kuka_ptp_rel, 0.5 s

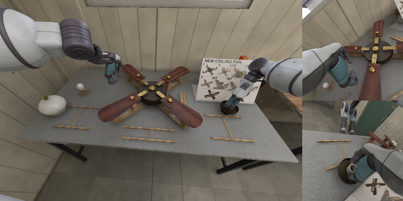R joints 113 47 -107 58 128 -94 -129, 747 -432 72, 0 0 -100, -70 71 0, 27, tips 22 36 152, 33 83 154, 9 83 154. L joints 144 68 -116 130 62 -65 67, 640 262 274, 0 0 -100, -100 3 0, 16, tips 24 -32 133, 26 -83 135, 9 -54 93. Torso joints 428. Base. Camera 217 13 619, 66 11 -75, 16 -99 0

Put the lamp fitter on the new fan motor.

R: PTP_REL {A1 3.25, A2 -2.13, A3 0.60, A4 4.62, A5 -1.28, A6 -3.14, A7 0.72}
R: GRIP(11.9)
R: SET_thumb({thumb_x 0.2, thumb_y 1.4, thumb_z -0.6})
R: SET_index({index_x -0.2, index_y -2.8, index_z -0.3})
R: SET_middle({middle_x -0.2, middle_y -2.8, middle_z 0.3})
L: PTP_REL {A1 -0.23, A2 0.03, A3 -0.14, A4 -0.21, A5 -0.10, A6 0.27, A7 -0.11}
L: GRIP(15.9)
SET_torso({t1 1.1})
